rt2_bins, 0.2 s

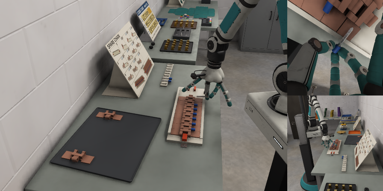R 216 -346 48, 5 -2 -100, -61 -79 -2, 10, tips 0 -13 147, 110 -36 132, 8 10 147, -7 10 147, -107 -35 134. Base. Camera 632 745 703, -9 -86 -50, -99 11 -2

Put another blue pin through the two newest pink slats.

0 129 133 120 128 128 128 255 128 128 128 128 128 128 128 128 128 128 128 128 128 128 128 128 128 128
